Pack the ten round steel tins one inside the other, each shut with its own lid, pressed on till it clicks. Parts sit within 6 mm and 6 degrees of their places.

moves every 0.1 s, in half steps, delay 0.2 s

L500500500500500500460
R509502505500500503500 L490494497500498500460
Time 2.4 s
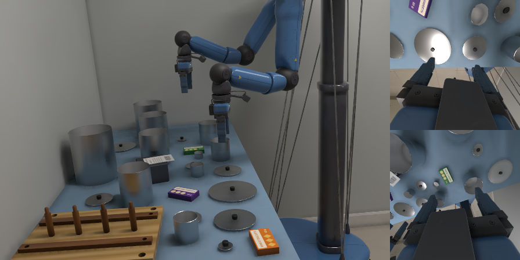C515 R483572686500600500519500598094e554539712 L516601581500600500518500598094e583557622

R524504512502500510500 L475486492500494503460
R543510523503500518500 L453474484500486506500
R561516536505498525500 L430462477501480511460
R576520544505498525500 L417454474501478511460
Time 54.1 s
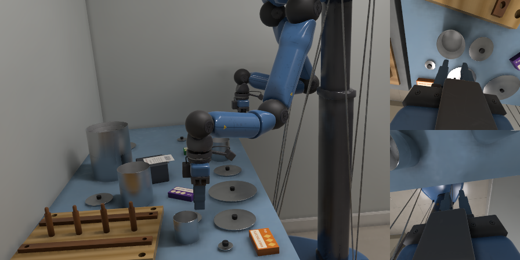C515 R551621680498600499492500600021e629573688 L495624485494600500494500600032e554573543

R526506506 L541530446500502494500
L525522464498500496500
L513512485
hold
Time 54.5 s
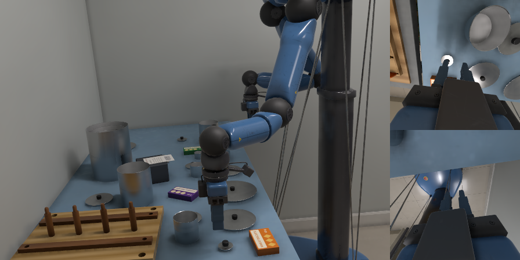C515 R556622681500600500492500600021e635569687 L503630474498600500495500600032e555570536

L500500500500500500500
hold
L500498500
L501500498
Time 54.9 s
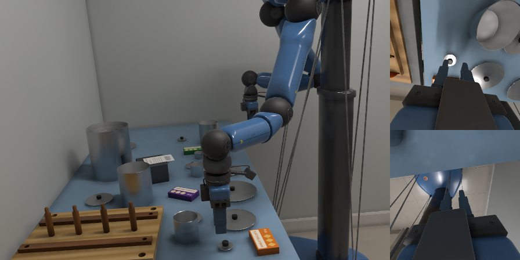C515 R555622681500600500492500600021e635569687 L504631474498600500495500600032e555570536

L506508492
L512516486500500497500
L510524485
L508528488
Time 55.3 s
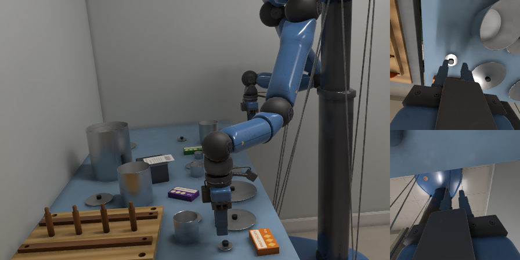C515 R555622681500600500492500600021e635569687 L505633472499600500495500600032e555569535

L505528494
L503526500
L502522501
L500516500
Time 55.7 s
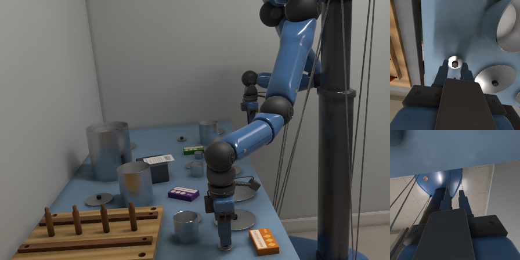C515 R555622681500600500492500600021e635569687 L506639471500600500495500600032e555568534

L498508499
hold
L500500500
L500500500500500500468
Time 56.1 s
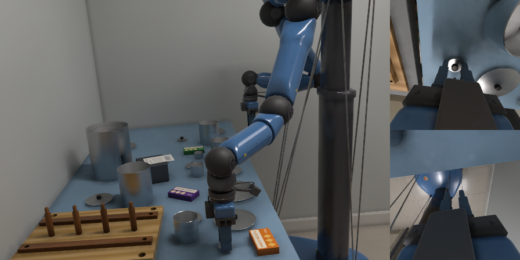C515 R555622681500600500492500600021e635569687 L506641471500600500495500600032e554568533

hold
hold
hold
hold
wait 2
